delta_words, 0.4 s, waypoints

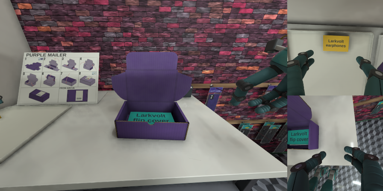R 262 111 215, -19 92 34, 98 20 1, 46, tips 0 -32 145, 12 31 146, -12 31 147. L -595 173 291, -14 99 -1, -3 0 100, 109, tips 0 64 146, 12 -63 147, -12 -62 147. Base. Camera 251, 0 39 92, 100 0 0

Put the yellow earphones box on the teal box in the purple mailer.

R right 0 open 1t500500500i500500500m500500499 L left 4 away 1 tipaway 0 open 1t500500500i500500500m500500500 B500500500
